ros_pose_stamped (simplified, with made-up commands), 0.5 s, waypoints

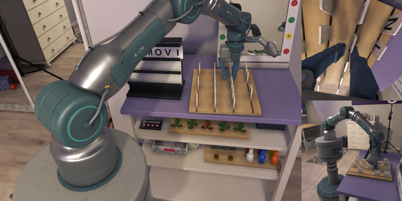R 750 -98 46, 0 0 -100, 45 -89 -1, 18. Camera -179 -437 638, 60 54 -58, 61 -79 -11
pose: {position: {x: 0.7496, y: -0.0982, z: 0.0460}, orientation: {x: -0.973, y: -0.230, z: 0.002, w: 0.003}}
gripper: {position: 0.0180}

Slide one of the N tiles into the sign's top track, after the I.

pose: {position: {x: 0.7490, y: -0.0969, z: 0.0439}, orientation: {x: -0.973, y: -0.231, z: 0.000, w: 0.002}}
gripper: {position: 0.0000}
